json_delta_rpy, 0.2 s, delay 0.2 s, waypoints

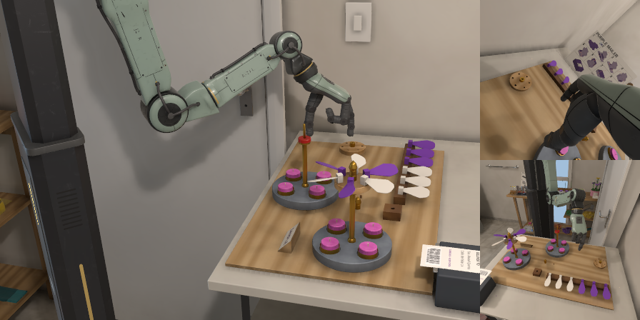R 583 -80 984, -8 -4 -100, 89 -45 -5, 59, tips 20 4 149, 20 111 151, 8 52 88, -14 48 79. Base. Camera -269 -1365 1622, 38 83 -42, 90 -44 -6

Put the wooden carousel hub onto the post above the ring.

{"arm": {"position": {"x": 39.8, "y": 24.2, "z": -23.1}, "rotation": {"roll": 0.9, "pitch": -1.9, "yaw": 8.0}, "grip": 0.53, "thumb": {"thumb_x": 0.0, "thumb_y": -4.0, "thumb_z": -1.0}, "index": {"index_x": 0.0, "index_y": 1.0, "index_z": -1.0}, "middle": {"middle_x": 0.0, "middle_y": 0.6, "middle_z": 1.6}, "ring": {"ring_x": 0.0, "ring_y": 0.1, "ring_z": 1.6}}, "base": {"forward": 0.3, "left": 0.0, "turn_left": 0.0}}
